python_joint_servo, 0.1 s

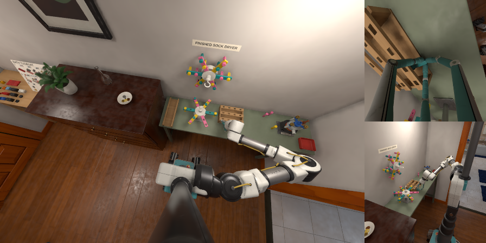R joints 93 71 -125 134 41 -59 -41, 502 -290 820, 38 0 -92, -47 86 -19, 8, tips 0 -11 199, 7 4 198, -10 6 199. Torso joints 351. Base. Camera 63 2 1851, 35 8 -93, 21 -98 -1
arm.servo_j([1.628, 1.239, -2.185, 2.331, 0.710, -1.038, -0.721])
arm.gripper.move(0.008)
arm.move_thumb(0.000, -0.011, 0.199)
arm.move_index(0.007, 0.004, 0.198)
arm.move_middle(-0.010, 0.006, 0.199)
torso.move(0.351)
base.move(0.000, 0.000, 0.000)

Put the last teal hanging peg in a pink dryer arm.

arm.servo_j([1.628, 1.262, -2.180, 2.367, 0.730, -1.065, -0.728])
arm.gripper.move(0.000)
arm.move_thumb(0.000, -0.005, 0.197)
arm.move_index(0.001, 0.001, 0.196)
arm.move_middle(-0.001, -0.001, 0.196)
